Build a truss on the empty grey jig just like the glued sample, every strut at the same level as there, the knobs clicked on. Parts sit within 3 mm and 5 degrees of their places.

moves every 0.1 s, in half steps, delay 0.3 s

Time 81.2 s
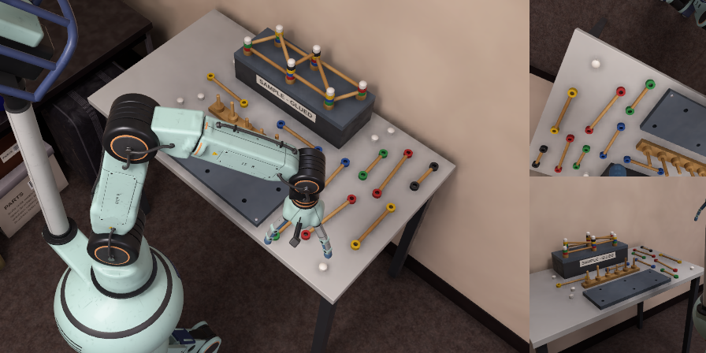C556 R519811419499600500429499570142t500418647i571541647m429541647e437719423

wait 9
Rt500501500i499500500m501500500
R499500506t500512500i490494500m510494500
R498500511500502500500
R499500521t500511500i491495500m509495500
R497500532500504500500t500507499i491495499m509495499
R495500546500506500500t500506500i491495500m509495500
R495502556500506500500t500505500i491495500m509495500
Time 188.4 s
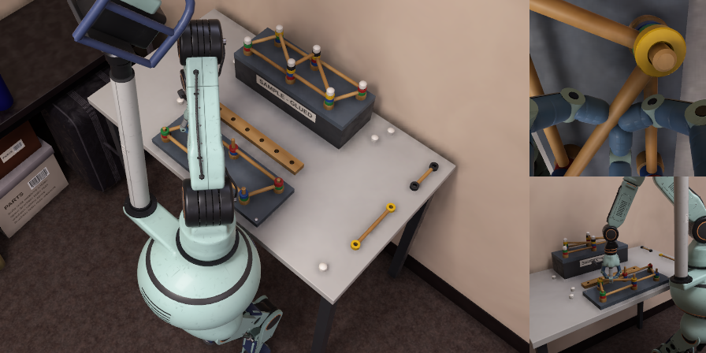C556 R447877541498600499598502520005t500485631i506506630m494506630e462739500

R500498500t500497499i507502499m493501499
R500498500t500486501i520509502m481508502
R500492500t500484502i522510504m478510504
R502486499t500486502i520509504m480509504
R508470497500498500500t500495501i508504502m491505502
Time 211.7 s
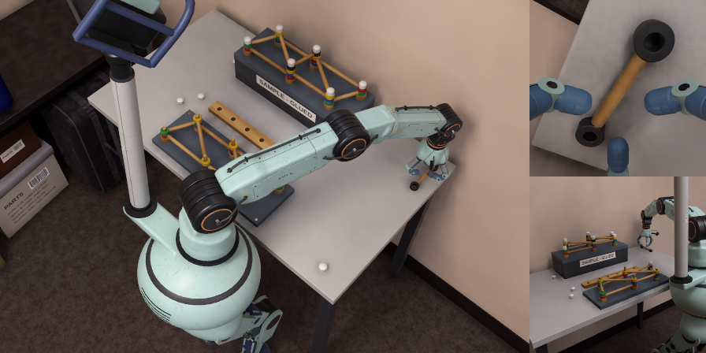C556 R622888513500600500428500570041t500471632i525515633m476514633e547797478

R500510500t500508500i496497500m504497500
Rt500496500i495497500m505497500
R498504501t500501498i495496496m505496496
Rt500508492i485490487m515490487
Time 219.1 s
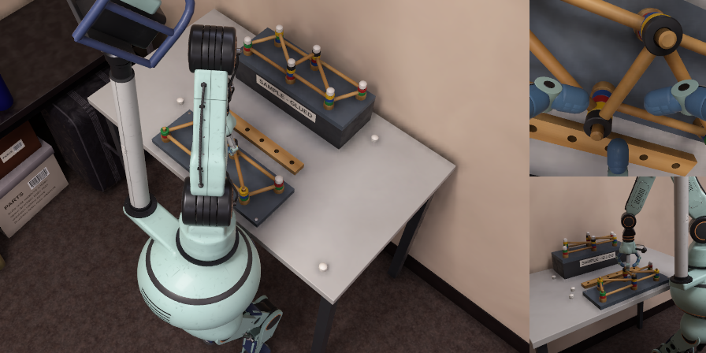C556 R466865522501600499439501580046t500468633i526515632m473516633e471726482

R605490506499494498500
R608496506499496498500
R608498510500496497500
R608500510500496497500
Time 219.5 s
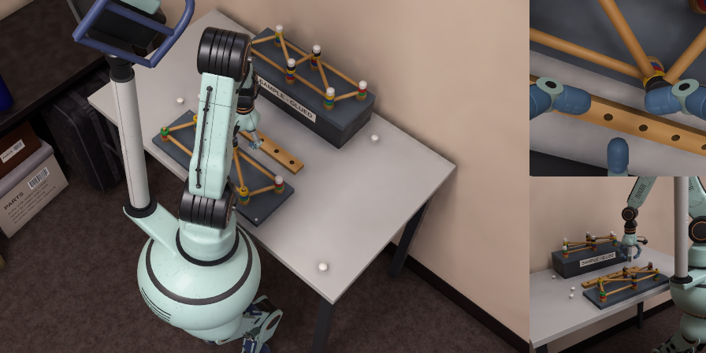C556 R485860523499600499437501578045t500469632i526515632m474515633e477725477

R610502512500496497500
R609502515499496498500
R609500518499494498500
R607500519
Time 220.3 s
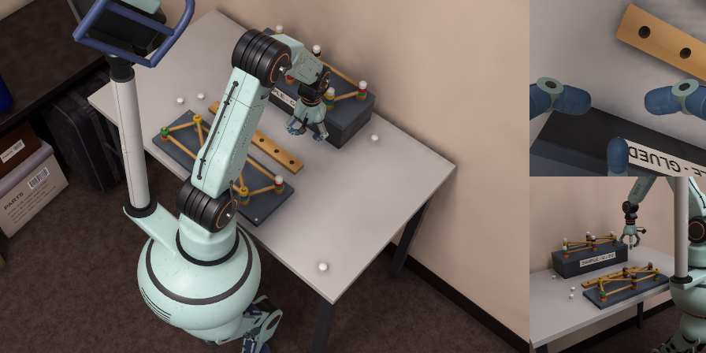C556 R532860530499600499432500573045t500469632i526515632m474515633e496733482

R603502530500496497500
R601502531502496499500
R603506532502496499500
R600514532500496497500
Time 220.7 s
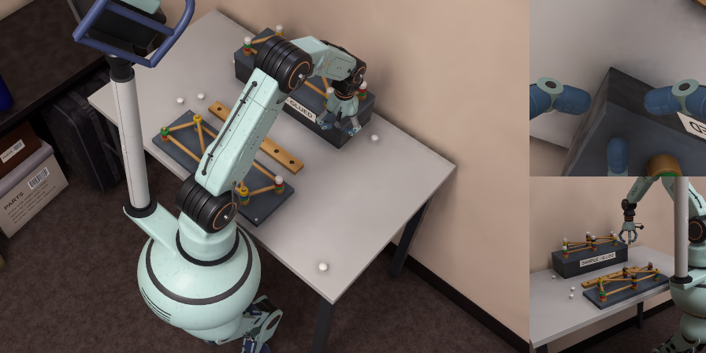C556 R556860536499600499429500571045t500469632i526515632m474515633e508742486

R582538528500496497500
R567560525
R545578519502498499500
R524584512
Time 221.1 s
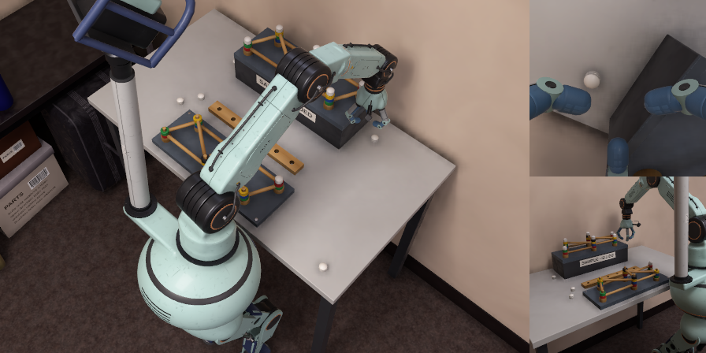C556 R577862544499600499427500569045t500469632i526515632m474515633e520757491

R511578504
R503562500
R498544501
R498526501
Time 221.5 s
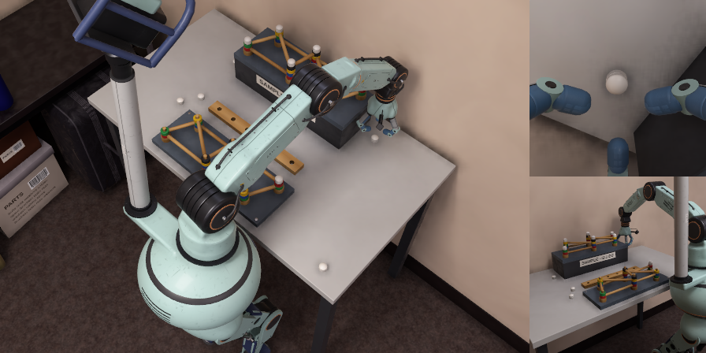C556 R586879547499600499426500568045t500469632i526515632m474515633e529775496

R500512500
hold
hold
hold
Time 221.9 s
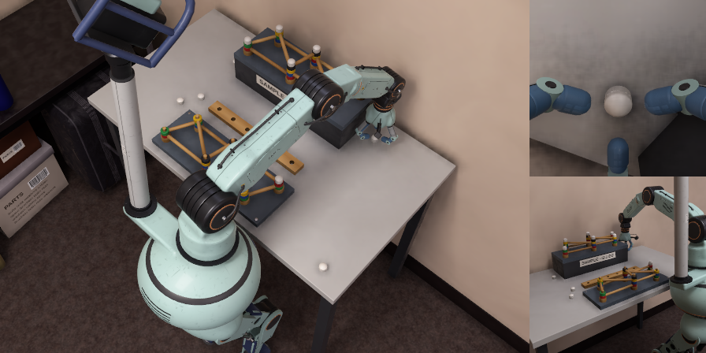C556 R586888547499600500426500568045t500469632i526515632m474515633e530781497

R498514501t500510500i490494500m510494500
R497526502498498501500
R498526501t500511500i490494500m510494500
R500518500t500509500i491495500m509495500
Rt500508500i496498500m505497500
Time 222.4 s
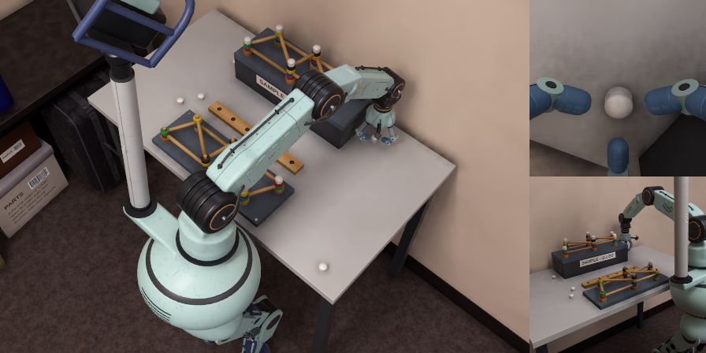C556 R586889547500600500426500568042t500471632i525515632m475515633e531782497

Rt500498500i500500499m501499499
Rt500502496i490494492m510494492
Rt500510490i481488483m519488482
R500502500t500516487i476486478m524486477
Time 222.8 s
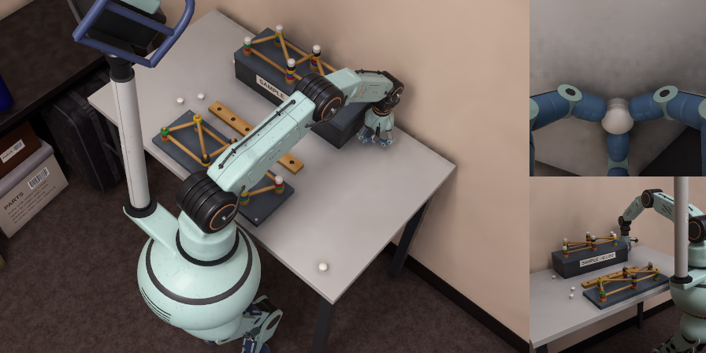C556 R586892547499600499426500567020t500482633i515509633m485509634e531785498

Ri477488480m523488480
R500494500t500516489
R500482500
R496462498
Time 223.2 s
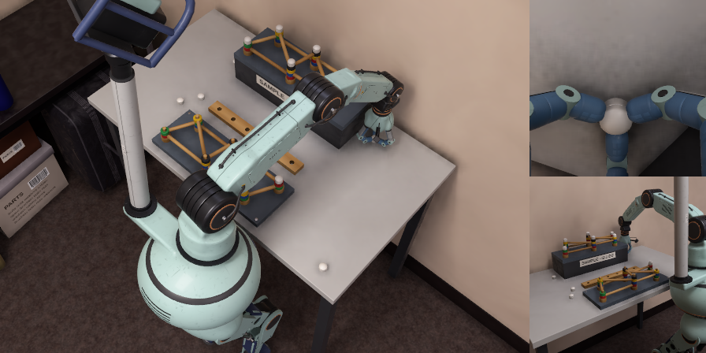C556 R586893547499600499426500567018t500481631i515507631m486508631e531785498

R491438494
R479420489
R465410481
R451410472
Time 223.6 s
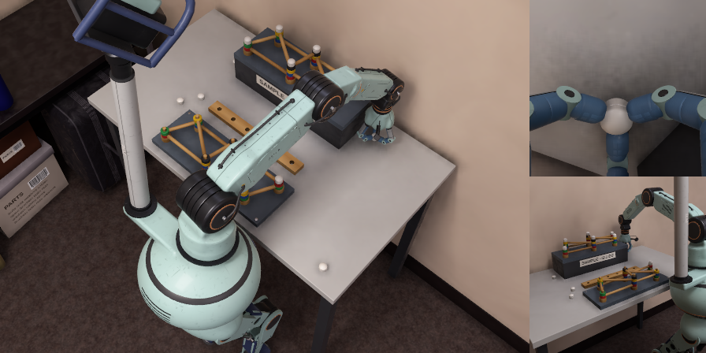C556 R586889547499600499426500567018t500482631i515508631m486508631e530781497

R438418464
R424438460
R414464457
R407482458
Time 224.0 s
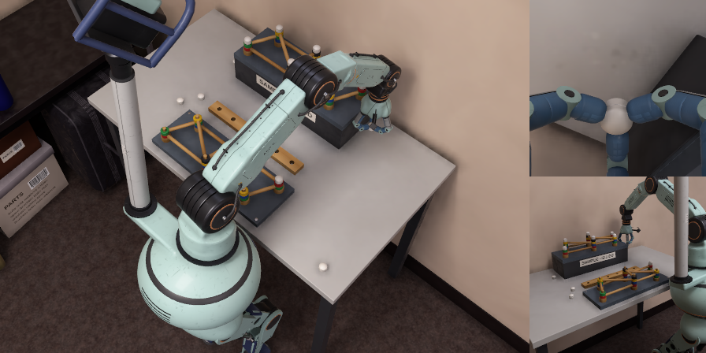C556 R579870543500600500426500567018t500482631i515508631m486508631e524763493

R403494458
R404500460
R405500464
R402500467
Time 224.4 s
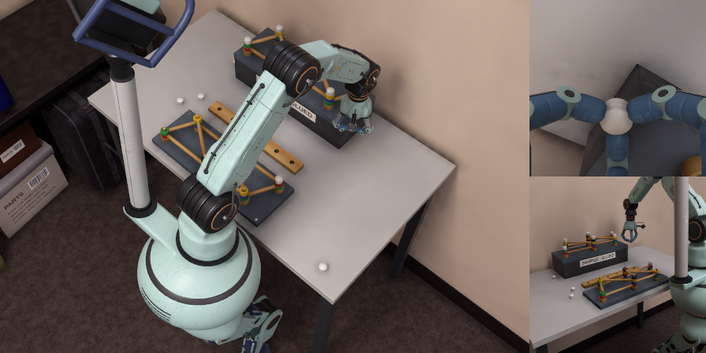C556 R560861533500600500426500567018t500482631i515508631m486508631e512744485

R403500468
R404500470
R402500474
R402500477
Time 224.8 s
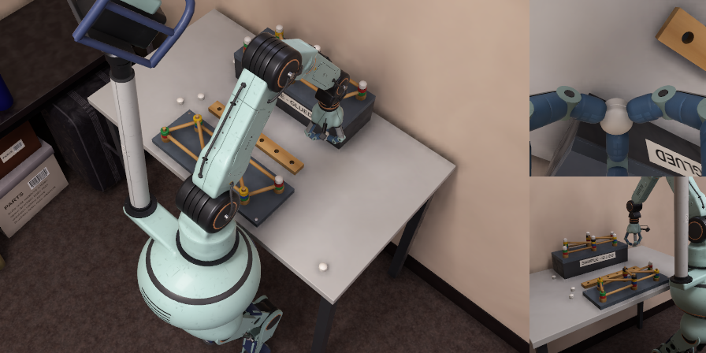C556 R539861525500600500426500567018t500482631i515508631m486508631e501734480

R399500479
R401500482
R401500485
R397500488
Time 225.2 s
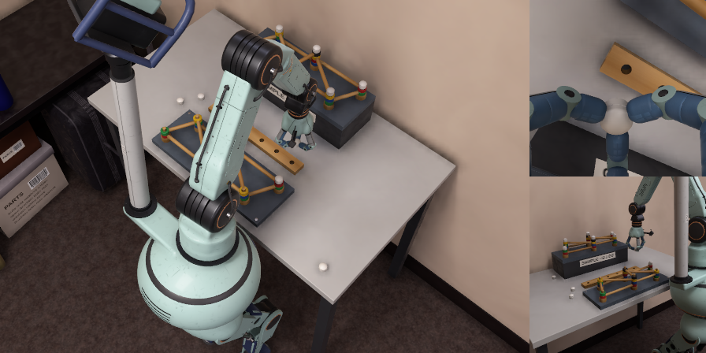C556 R517860518500600499426500567018t500482631i515508631m486508631e490727475

R399500489501502502500
R400500494
R396500496
R396500499
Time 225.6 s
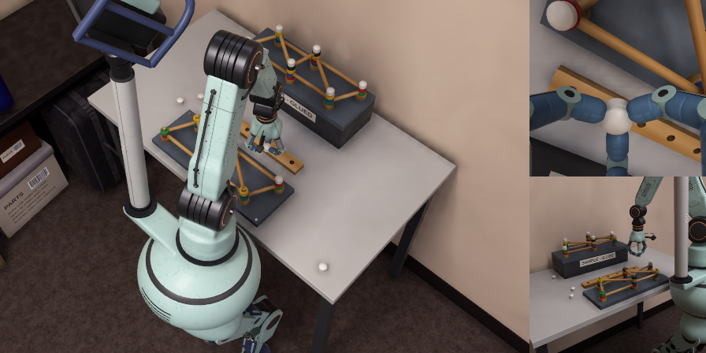C556 R495860514500600499426501567018t500482631i515508631m486508631e481723471

R401500502
R408500502
R420500503
R436506506
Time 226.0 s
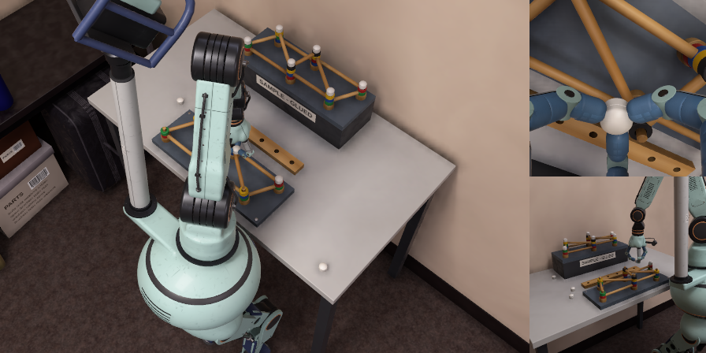C556 R473860512501600500426501568018t500482631i515508631m486508631e473722470

R454516505
R471522505i477487479m522486480
R484520502
R494514499
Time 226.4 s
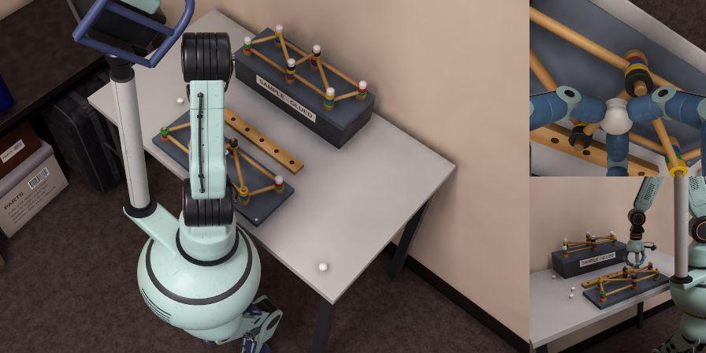C556 R456861512501600500426501568018t500482631i515508631m486508631e468722472

hold
R500502500
hold
hold
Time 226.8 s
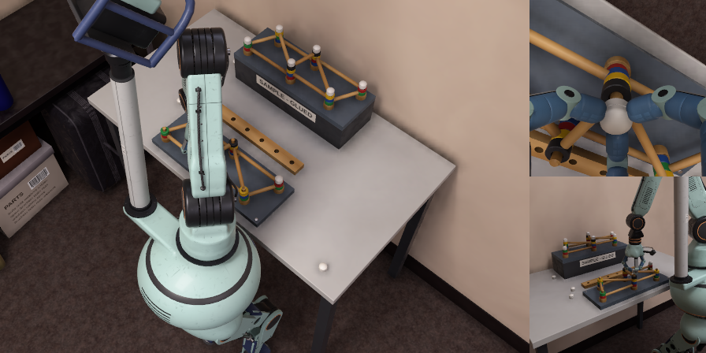C556 R452865513500600500426501568018t500482631i515508631m486508631e465724477

R501502502
R501504504498500501500
R501506504
R501510502
R500512500
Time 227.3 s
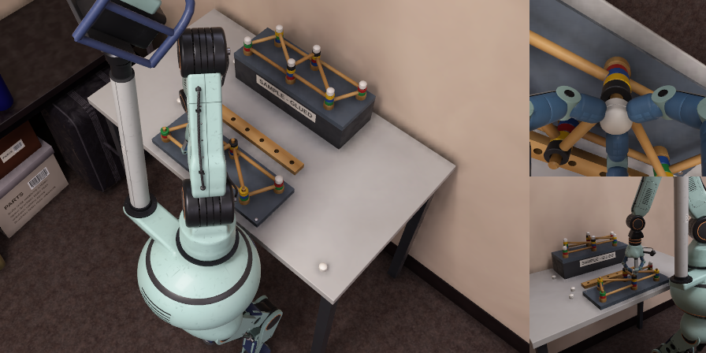C556 R452865513500600499426500568018t500482631i515508631m486508631e465724478

R500510500
R500510500
R500512500
R500512500
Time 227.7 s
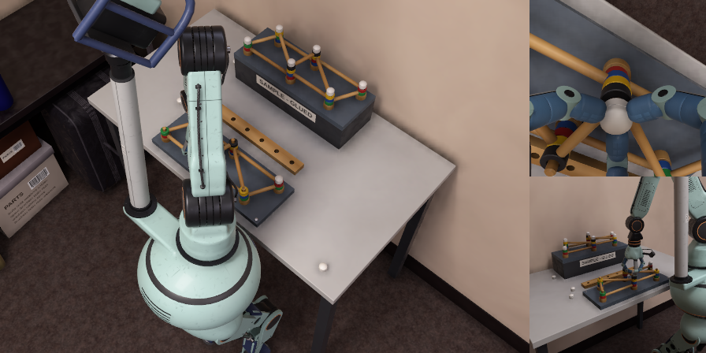C556 R452867513500600499426500568018t500482631i515508631m486508631e465725480

R500500500
hold
hold
hold
hold
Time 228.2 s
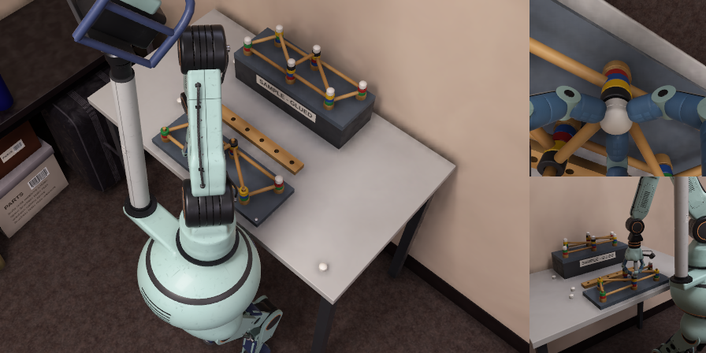C556 R452869513499600499426500568018t500482631i515508631m486508631e465726482

hold
R500498500t500514490i479488482m520487482
R500496500t500507496i489494493m510494493
Rt500499500i500500501m500500501
R500498500t500497500i502501500m498501500
R500490500t500495500i504502500m496502500
R501480502t500488500i511507499m488507499
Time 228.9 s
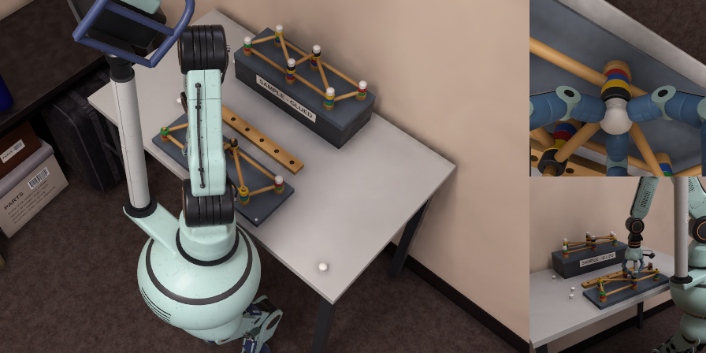C556 R452868513499600499426500568018t500481631i515508631m486508632e465726481

R503478508t500489502i511507500m488507500
R506482518t500493502i508506501m491506501
R511490537t500498501
R512498552
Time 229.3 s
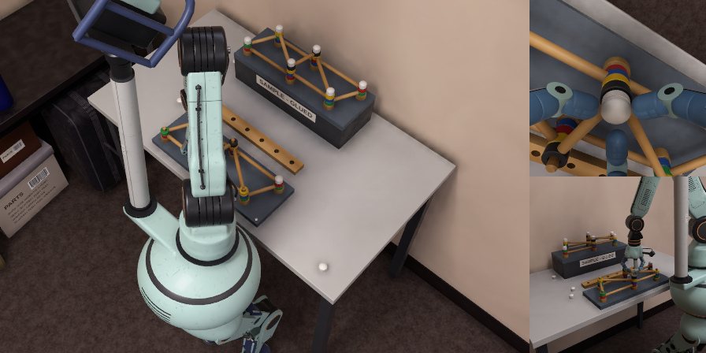C556 R452866513499600499426500568034t500473631i521511631m479511632e465725479

R507500568
R499500578
R492500572
R485500557
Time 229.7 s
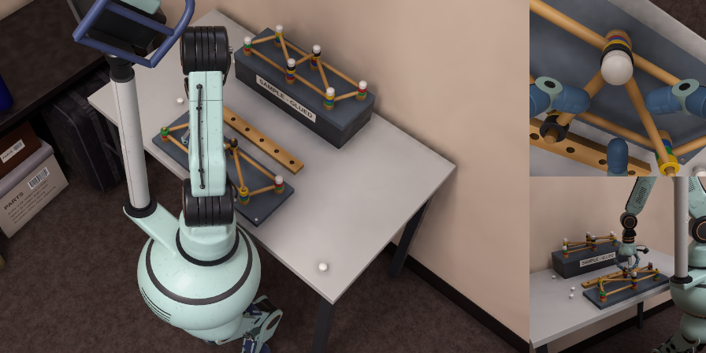C556 R454864522499600499426500568046t500468633i526515632m473515633e466725480

R486502538
R490504523
R496504511
hold
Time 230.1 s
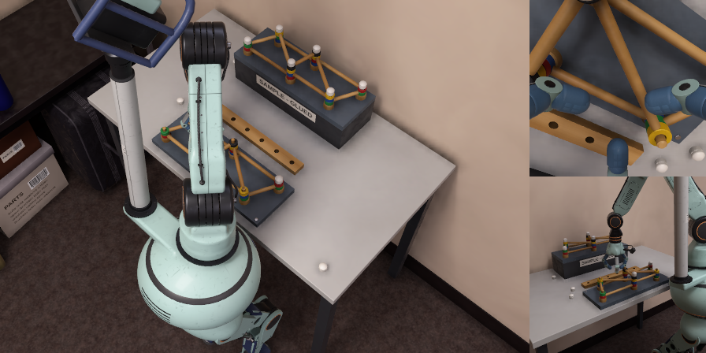C556 R451864537499600498426501568046t500469633i526516632m473516633e465730488

R500500500
hold
hold
B499502499
B498507496
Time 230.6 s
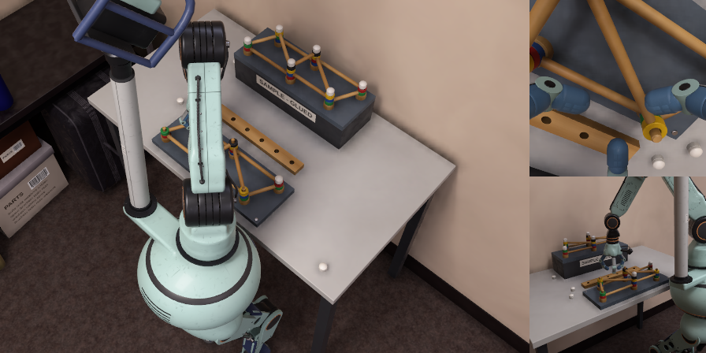C556 R450864539499600499426500568046t500469633i526516632m473516633e464731490

B496512493
B495517490
B494521487
B493524485
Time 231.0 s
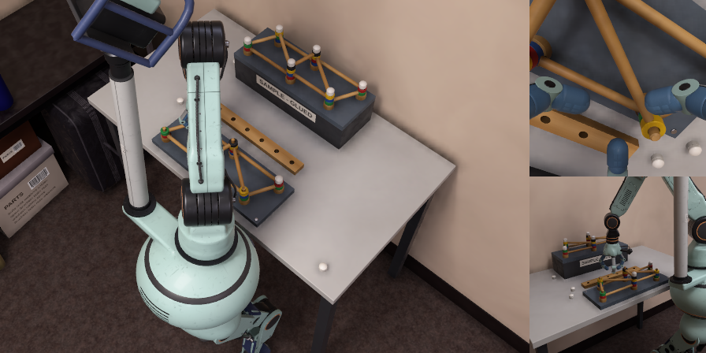C556 R450864540499600499427500568046t500469633i526516632m473516633e463731491

B491527483
B490531481
B490533480
R498500501 B490535479
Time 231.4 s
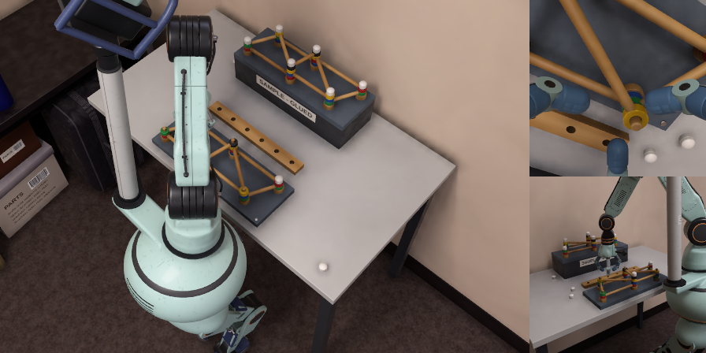C556 R444864545499600499430500571046t500469633i526516632m473516633e457731495

B489536478
B489536478
B489536478
B490536478
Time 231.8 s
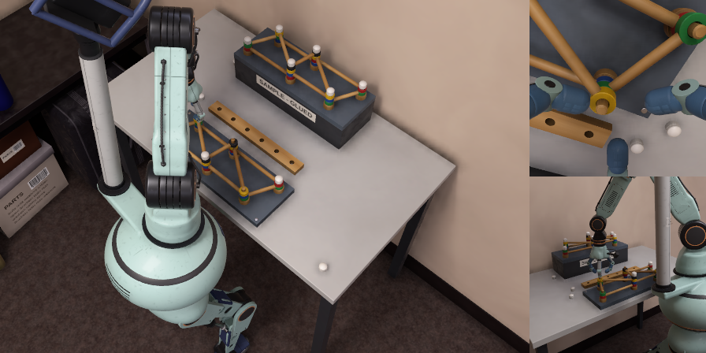C556 R437864553499600499435500576046t500469633i526516632m473516633e447731502

B490534479
B490533480
B491529482
B492526484
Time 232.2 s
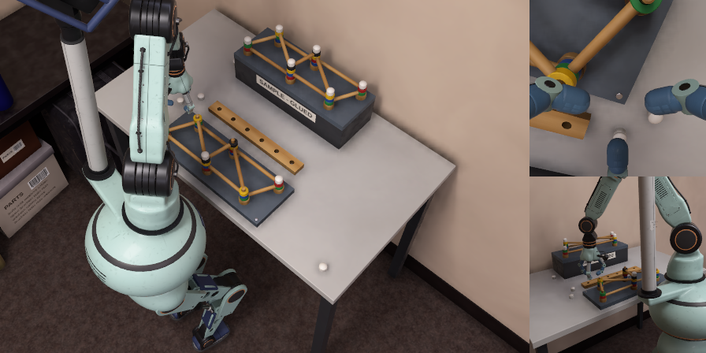C556 R429864563499600499440500580046t500469633i526516632m473516633e436731511

B493522486
B494519488
B496515491
B497510494
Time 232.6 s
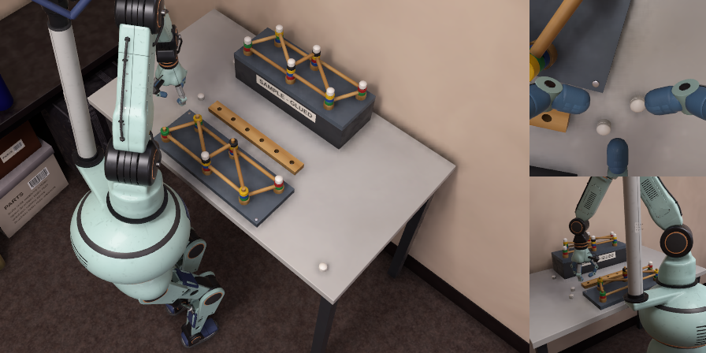C556 R424864571499600499444500583046t500469633i526516632m473516633e427731519

B498505496
hold
hold
hold
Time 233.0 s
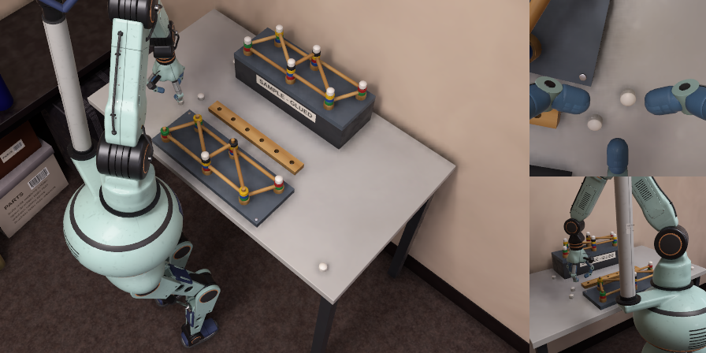C556 R422864574499600499446500584046t500469633i526516632m473516633e423731523

hold
hold
R500498507499500498500
R502500516
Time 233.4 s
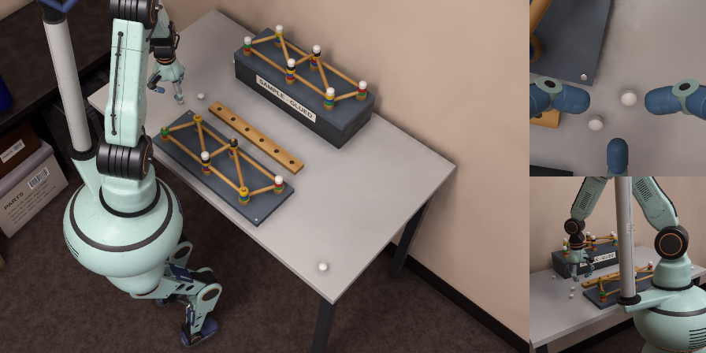C556 R422864574499600499447500585046t500469633i526516632m473516633e423731523

R503518528495500496500
R506540541491500494500
R506566548491500494500
R507580545494500495500
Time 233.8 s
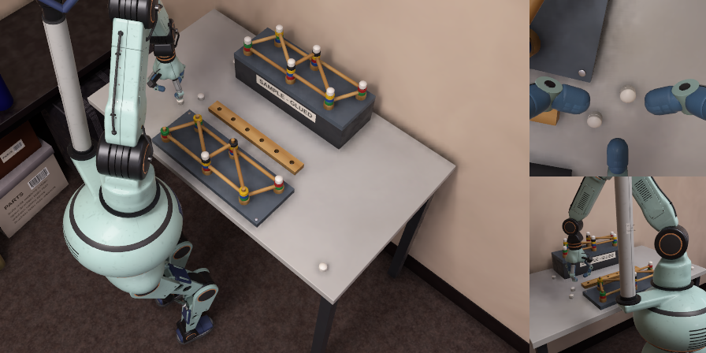C556 R422865577500600498447502584046t500469633i526516632m473516633e423732525

R504572532496498495500
R502560519498500497500
R502544509
R501524502502500499500
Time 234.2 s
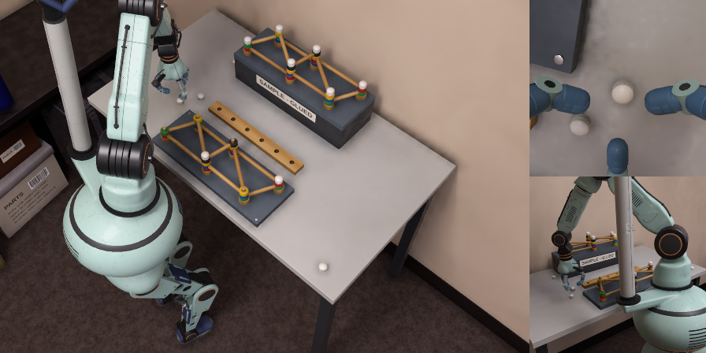C556 R424879586504600491447510584046t500469633i526516632m473516633e423744539

R500510500
hold
hold
R502514499t500505500i495497500m505497500
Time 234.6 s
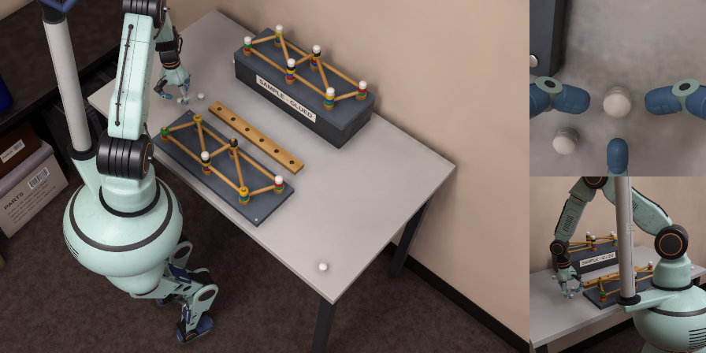C556 R424887588506599491447511584046t500469633i526516632m473516633e423752546

R503526498500498500500t500511500i490494500m511494500
R502526499i490494500
R502516499t500512500i490494500m511494500
R502508499t500510500i496497500m505497500
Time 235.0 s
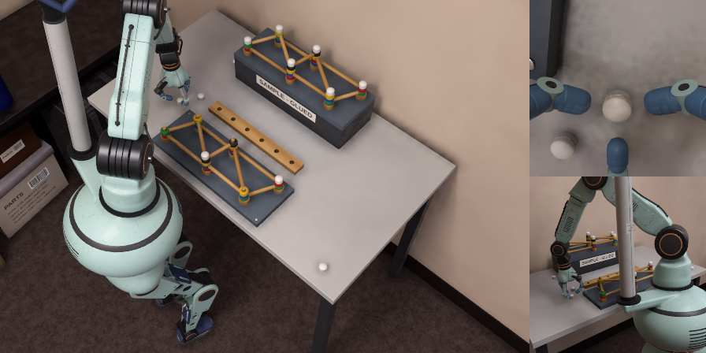C556 R424890587506599491446511584042t500471633i525515633m475515633e423753547

Rt500507500i496497500m505497500
Rt500499497i495497496m506497496
Rt500506492i484491487m516490487
Rt500513487i477486478m523486477
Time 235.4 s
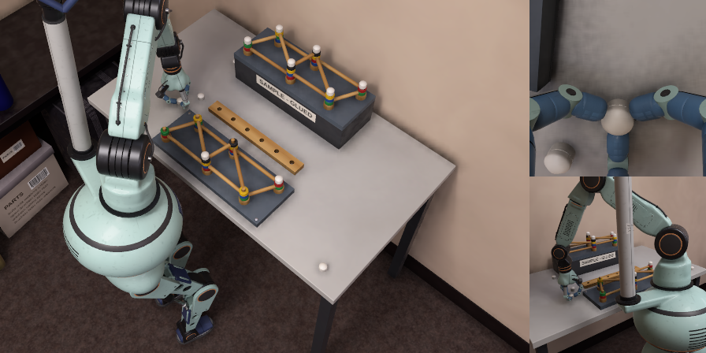C556 R424892587506599491446511583020t500483634i516509633m484509633e423755549

R500494500t500516488i476487479m523486478
R499482498m523487479
R498466491
R497452482
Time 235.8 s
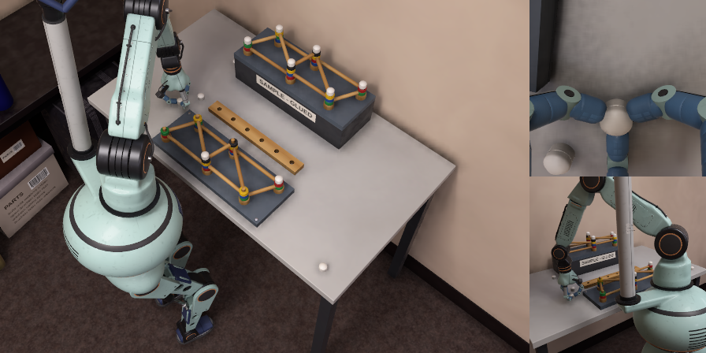C556 R424893587506599491446511583018t500482631i515507631m486508632e423755549

R493442465
R488436448501500502500
R485440431
R483450415501502502500
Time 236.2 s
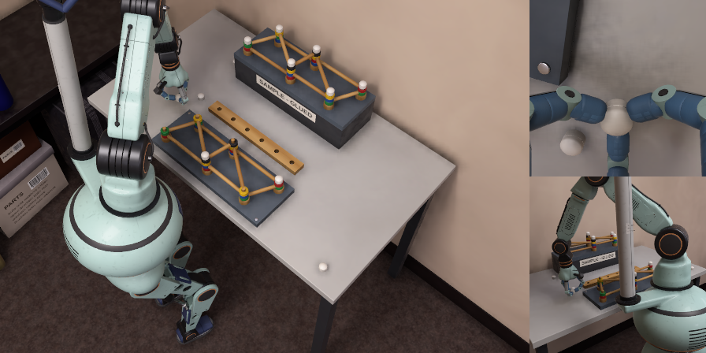C556 R424884584506599491446511583018t500482631i515508631m486508632e423750545

R481466406501502502500
R482476403501500502500
R483488412501500502500
R485496424500500503500
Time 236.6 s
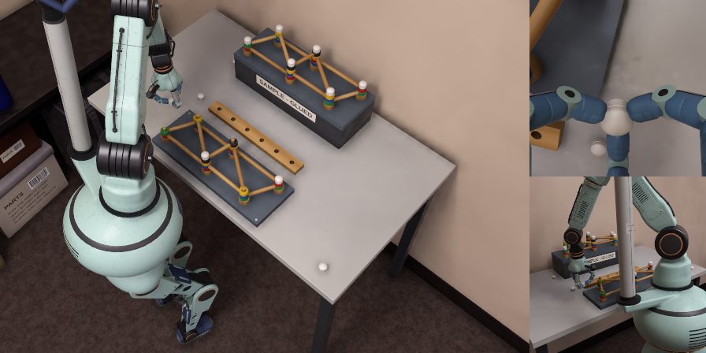C556 R421872568505600493446508584018t500482631i515508631m486508632e422736531

R488502444500500503500
R491504459
R495510476
R498514491
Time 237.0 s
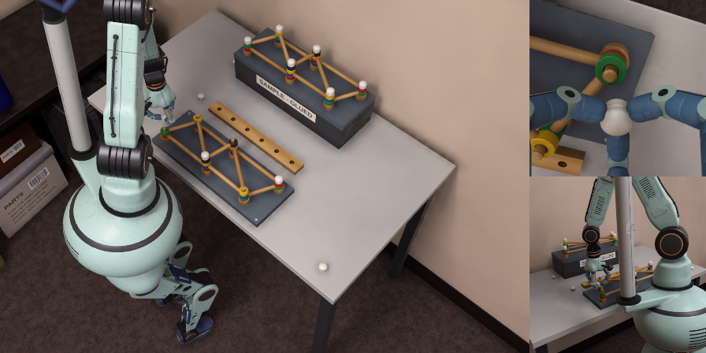C556 R418870550504600495446506584018t500482631i515508631m486508632e421728519

R500510497
Rt500515490i475488478m522486478
hold
hold
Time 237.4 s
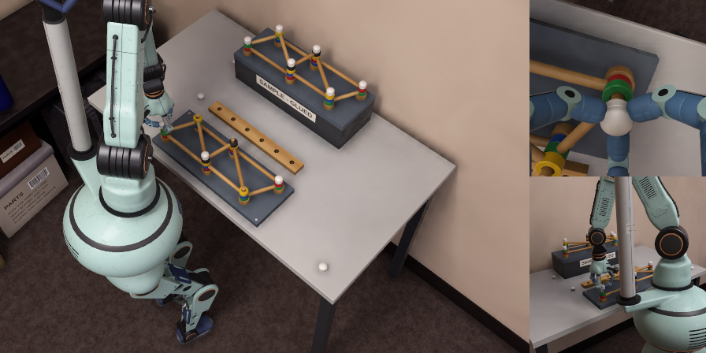C556 R417872545503600495446506584018t500482631i515508631m486508632e421728518

hold
R501504502
R501508502
R501508502
R501510502
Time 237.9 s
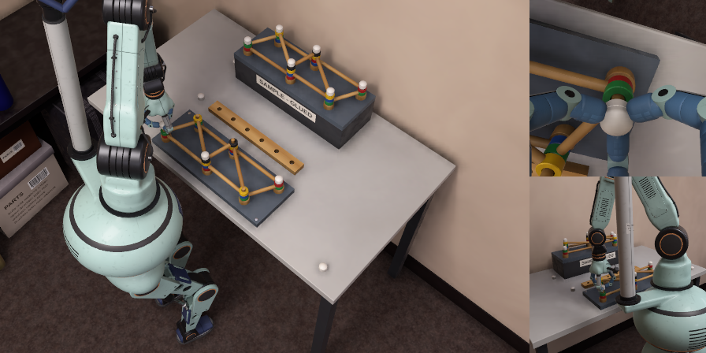C556 R417872545503600494446506584018t500482631i515508631m486508632e421728519

R500512500
R500510500
R500510500
R500510500
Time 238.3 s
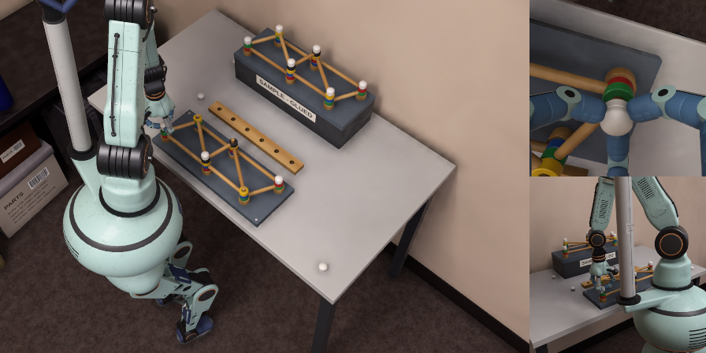C556 R417874545503600494446506584018t500482631i515508631m486508632e421729521

R500510500
R500510500
R500500500
hold
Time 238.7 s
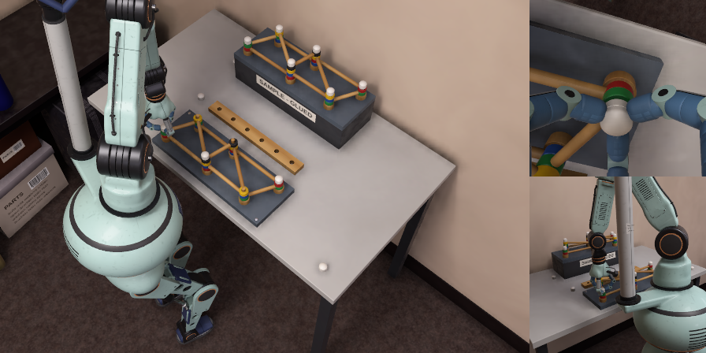C556 R417876545503600494446506584018t500482631i515508631m486508631e421731523

hold
hold
hold
hold
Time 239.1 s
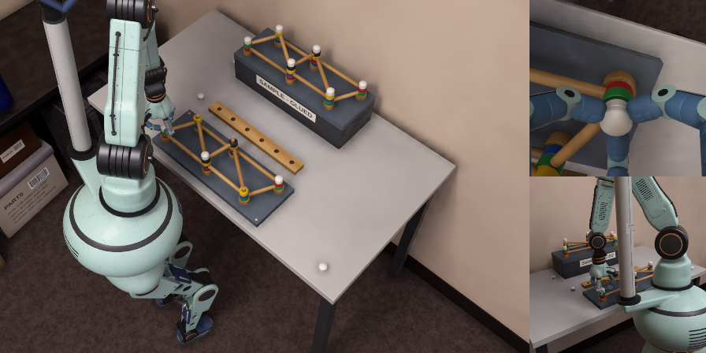C556 R417876545503600495446506584018t500482631i515507631m486508631e421731523

R500498500t500509495i483493488m515490488
Rt500502499i497498498m503498498
R502498499t500498500i501501500m499501500
R502496499t500496500i503502500m497502500
R500488500t500492501i507504500m492505500
R500480503t500486502i512508500m487507500
R503476508500502500500t500491502i510506501m490506501
R509476516501506502500i506504501
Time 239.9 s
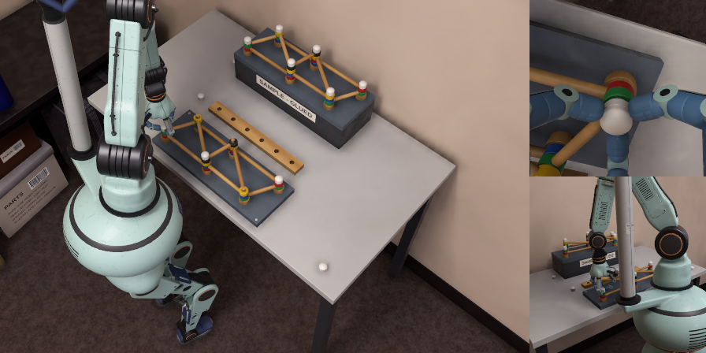C556 R417876545503600494446506584022t500480631i517508632m484509632e421730522

R520484533501512502500t500500499
R530494553501516502500t500501499
R538502569501522502500
R546502583503528500500
